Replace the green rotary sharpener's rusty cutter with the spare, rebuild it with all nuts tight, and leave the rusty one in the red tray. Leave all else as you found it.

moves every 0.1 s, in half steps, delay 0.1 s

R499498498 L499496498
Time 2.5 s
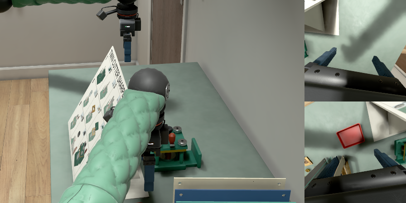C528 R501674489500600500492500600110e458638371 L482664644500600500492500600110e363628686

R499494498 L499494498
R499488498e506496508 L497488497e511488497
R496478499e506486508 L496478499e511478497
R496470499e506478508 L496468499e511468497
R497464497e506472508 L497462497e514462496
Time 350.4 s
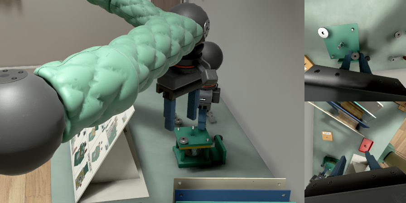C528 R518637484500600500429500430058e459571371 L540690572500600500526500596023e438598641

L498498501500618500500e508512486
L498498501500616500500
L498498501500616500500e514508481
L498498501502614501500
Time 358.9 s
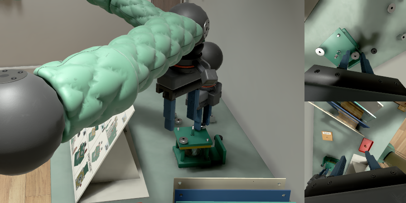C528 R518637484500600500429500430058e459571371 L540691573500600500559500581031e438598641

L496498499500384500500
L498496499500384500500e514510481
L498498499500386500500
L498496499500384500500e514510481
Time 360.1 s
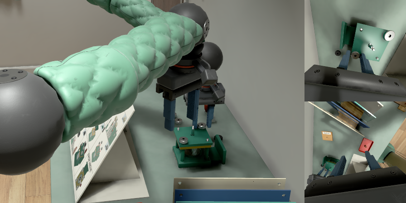C528 R518637484500600500429500430058e459571371 L540691573500600500401500486031e438598641

hold
L498496499500504500500
L498498499500538500493
L498498499500580500504e514510481
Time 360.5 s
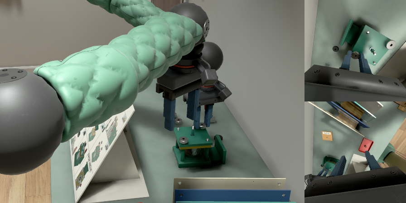C528 R518637484500600500429500430058e459571371 L540691573500600500408500461024e439598641

L498498499500606500500
L498498499500612500500e514510481
L496498499500614500500
L496498499500614500500e508510486
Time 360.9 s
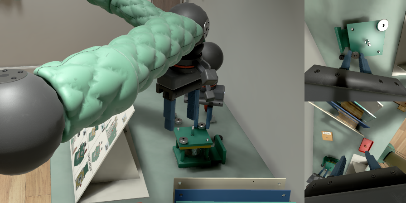C528 R518637484500600500429500430058e459571371 L540691573500600500402500518024e439598641

L496498499500616500500
L496498499500618500500e514510481
L496498499500616500500
L496498499500616500500e514510481
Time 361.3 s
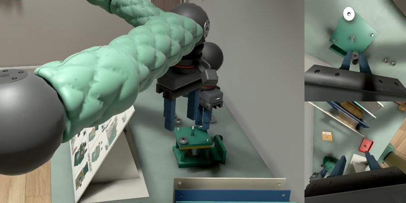C528 R518637484500600500429500430058e459571371 L541691573500600500445500583024e439598641

L496498501500614500500
L496498501500614500500e511510484
L496498501500612500500
L496498501502612501500e514510481
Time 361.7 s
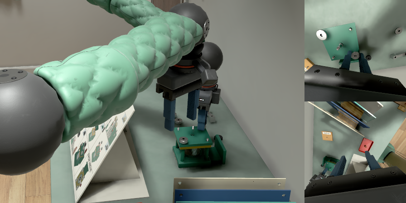C528 R518637484500600500429500430058e459571371 L540691572500600500534500594023e438598641

L496498501502616501500
L498498501502614501500e511510483
L498498501500616500500
L498498501500614500500e514508481
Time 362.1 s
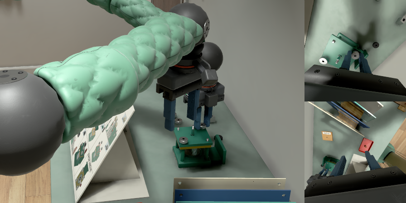C528 R518637484500600500429500430058e459571371 L540691572500600500591500540023e438598641

L498498501500616500500
L498498501502616501500e511508483
L498498501502614501500
L498498501500614500500e514510481
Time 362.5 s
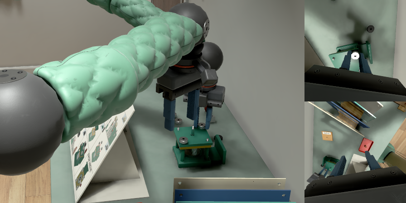C528 R518637484500600500429500430058e459571371 L540691572500600499595500470023e439598641

L498498501500616500500
L498498501501616498510e511508484
L498498501501588498508
L498496499500542500500
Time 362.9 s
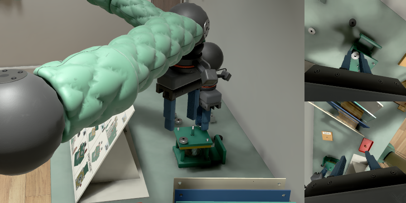C528 R518637484500600500429500430058e459571371 L540691573500600500534500406030e439598641

L498496499500484500500
L498496499500428500500e514510481
L496496499500396500500
L499494498500386500500e514506481
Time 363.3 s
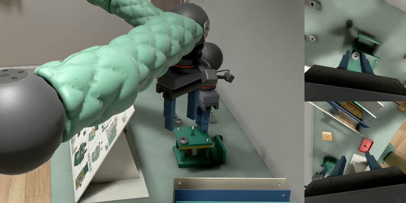C528 R518637484500600500429500430058e459571372 L540691573500600500529500404031e438598641

L496496499500386500500
L498494499500384500500
L496498499500384500500e511514484
L498498499500388500500
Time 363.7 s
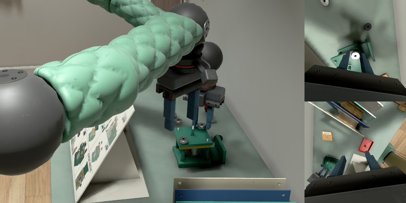C528 R518637484500600500429500430058e459571371 L540691573500600500594500465031e438598641

L499496498500386500500e514506481
L498498499500384500500
L498494499500386500500
L496498501500386500500e514512481
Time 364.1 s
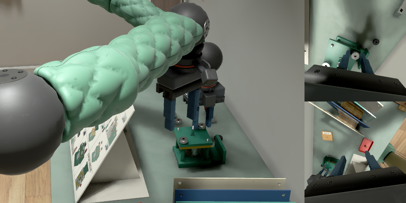C528 R518637484500600500429500430058e459571371 L540691573500600500594500534031e438598641

L498496499500384500500
L499496498500386500500e514510481
L498498499500384500500
L498496499500384500500e516510480
